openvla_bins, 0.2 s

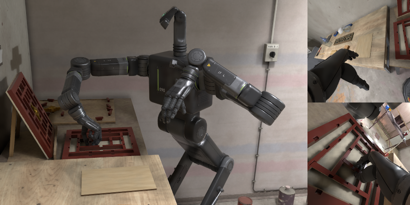R -279 183 1485, -11 98 19, 97 6 25, 8, tips 15 35 124, 24 57 125, 7 57 126, -10 43 56, -22 42 51. L 74 46 1251, -2 95 30, 70 -20 69, 96, tips 15 12 123, 21 -106 124, 4 -106 125, -13 -107 122, -28 -104 102. Base. Camera 1497, 2 -95 -30

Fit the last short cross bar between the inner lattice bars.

128 127 128 128 128 128 22 128 121 130 128 130 129 129 131 129 128 128 128 128 128 128 128 128 128 128 128 128 255 128 128 128 128 128 128 128 128 128 128 128 128 128 128 128 128 128 128
